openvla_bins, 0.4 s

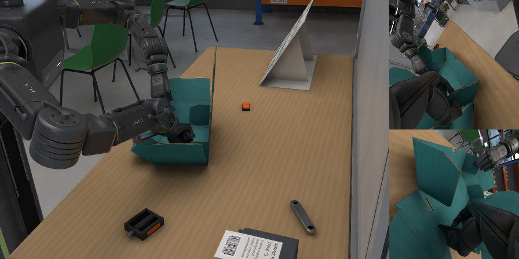R -19 67 1183, 51 81 31, 5 -38 92, 0, tips 14 29 92, 16 41 91, 6 38 50, -9 36 47, -18 35 42. L -101 -65 1384, 27 81 52, 5 -55 83, 0, tips 15 -30 90, 16 -41 91, 5 -39 56, -8 -34 48, -18 -34 43. Base. Camera 664, -4 -88 -48

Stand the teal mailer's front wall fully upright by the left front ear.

128 128 128 128 128 128 0 128 128 128 128 128 128 128 128 128 128 128 128 128 128 128 154 138 132 128 120 139 0 128 127 127 128 128 128 128 127 127 127 127 127 128 127 127 128 128 128
